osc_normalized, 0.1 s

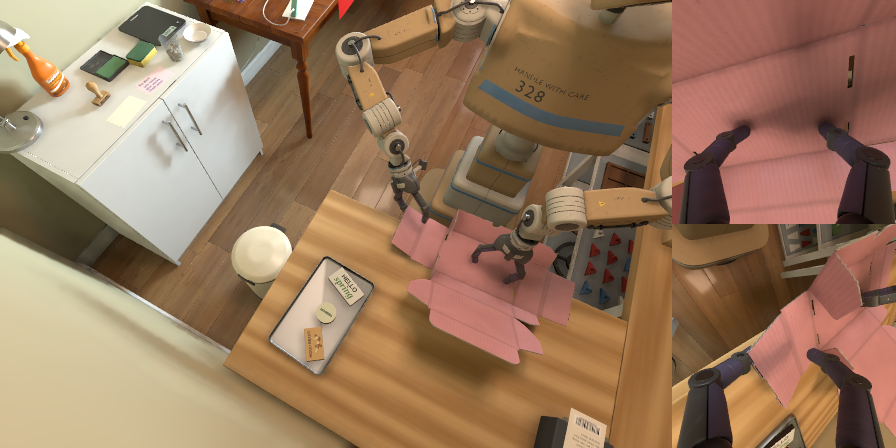R 417 -195 815, 25 53 -81, 31 75 58, 55, tips 0 -37 146, 0 35 147. L 457 58 778, 22 -5 -97, 19 98 0, 79, tips 0 48 146, 0 -47 145. Base. Camera 929 -179 1723, -38 -20 -90, -46 89 -1

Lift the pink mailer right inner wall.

[0.012, 0.044, 0.093, 0.024, 0.003, -0.001, 0.13, 0.000, 0.000, 0.000, 0.000, 0.000, 0.000, 0.000, 0.000, 0.000, 0.000, 0.000, 0.000, -0.22, 0.000, 0.000, 0.000, 0.000, 0.000, 0.000, 0.000, 0.000, 0.000]
